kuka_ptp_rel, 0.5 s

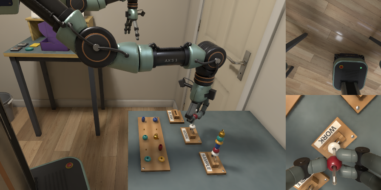R joints 37 24 51 19 -90 -38, 577 -462 87, 0 0 -100, 92 38 0, 10, tips 0 -15 130, 12 12 131, -12 12 130. L joints 52 0 53 0 -105 90, 657 237 208, 0 0 -100, 0 -100 0, 126, tips 0 75 145, 12 -74 147, -12 -74 147. Torso joints 864. Base. Camera 154 -836 502, 42 74 -52, 88 -46 4

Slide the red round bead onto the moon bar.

R: PTP_REL {A1 1.39, A2 -1.00, A3 -6.81, A4 -1.01, A5 5.36, A6 -1.48}
R: GRIP(7.1)
R: SET_thumb({thumb_x 0.0, thumb_y -2.0, thumb_z 1.1})
R: SET_index({index_x 0.0, index_y 1.1, index_z 1.3})
R: SET_middle({middle_x 0.0, middle_y 2.5, middle_z 2.3})
L: PTP_REL {A1 -0.06, A2 0.00, A3 0.13, A4 0.00, A5 -0.06, A6 0.00}
